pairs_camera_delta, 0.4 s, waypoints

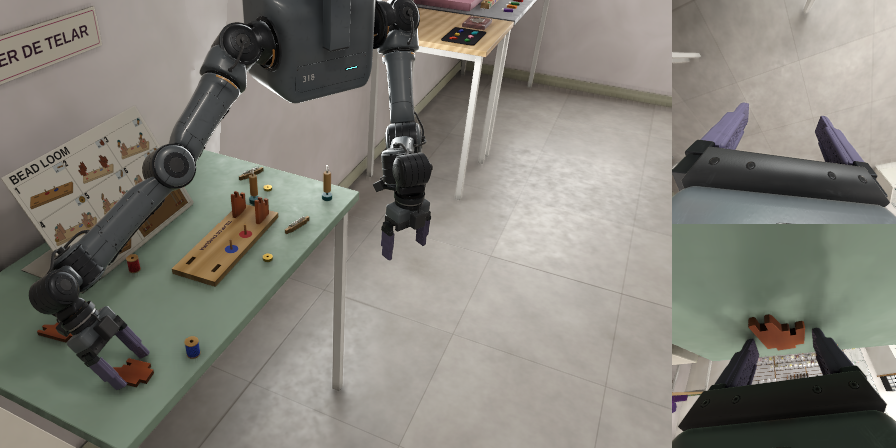R -411 285 1218, 58 75 31, 27 -54 80, 76. L 163 53 1459, -1 82 57, 82 -31 47, 94. Base. Camera 952, 1 -82 -57

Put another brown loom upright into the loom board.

R: position x=+0 y=+0 z=+0 rotation rx=+0.6 ry=+0.2 rz=+0.0 grip=-40 | L: position x=+0 y=+0 z=+0 | base forward=+0 left=+0 turn_left=+0.0
